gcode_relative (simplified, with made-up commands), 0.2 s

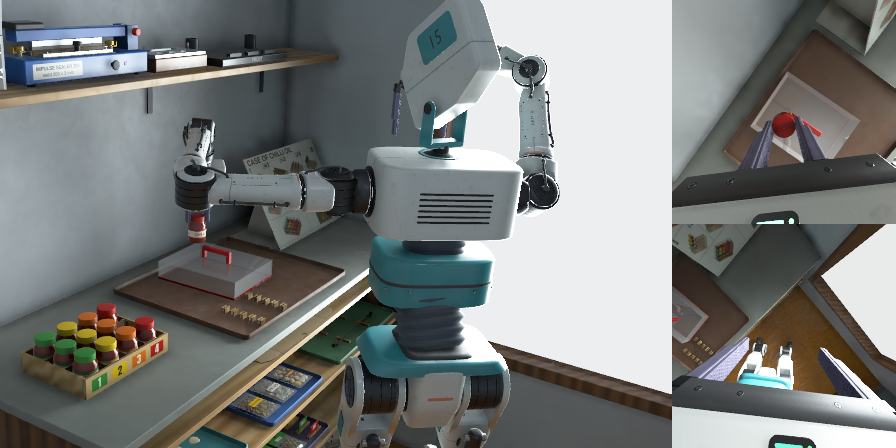R 436 -63 1278, 0 0 -100, 0 -100 0, 128. L 404 543 1029, 25 3 -97, 11 -99 0, 40. Base. Camera -1460 563 1679, 92 -20 -33, -19 -98 8

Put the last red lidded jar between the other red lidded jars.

T2 G91 G1 X-43.2 Y17.4 Z-0.5 A0.0 B0.0 C0.0 S30.0
